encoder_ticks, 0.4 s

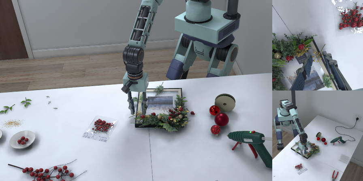R joints -6 61 11 68 -12 52 -11, 644 125 793, 0 0 -100, 49 -87 0, 39. Torso joints 340. Camera 1458 989 1757, -55 -59 -59, -69 72 -7
1983,2742,2171,2818,1910,2643,1925,39,340

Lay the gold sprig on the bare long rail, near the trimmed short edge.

1984,2740,2171,2818,1910,2645,1925,49,340
